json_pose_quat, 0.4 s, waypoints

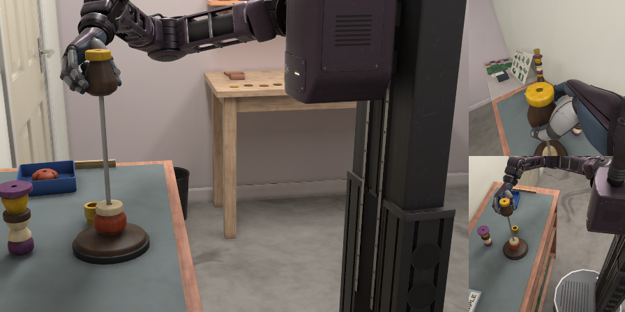R 473 28 1178, -34 61 -71, 88 48 0, 50, tips 13 7 105, 20 70 105, 5 70 105, -8 35 48, -18 34 44. Base. Camera 477 1033 1359, -22 -93 -30, -97 23 0
{"arm": {"position": [0.473, 0.028, 1.178], "rotation": [0.325, -0.471, -0.797, -0.192], "gripper": 0.050, "thumb": [0.013, 0.007, 0.105], "index": [0.020, 0.070, 0.105], "middle": [0.005, 0.070, 0.105], "ring": [-0.008, 0.035, 0.048], "little": [-0.018, 0.034, 0.044]}, "base": [0.000, 0.000, 0.000]}

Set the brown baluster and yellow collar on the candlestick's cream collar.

{"arm": {"position": [0.474, 0.027, 1.038], "gripper": 0.035, "thumb": [0.014, 0.026, 0.103], "index": [0.019, 0.060, 0.105], "middle": [0.005, 0.060, 0.103]}}
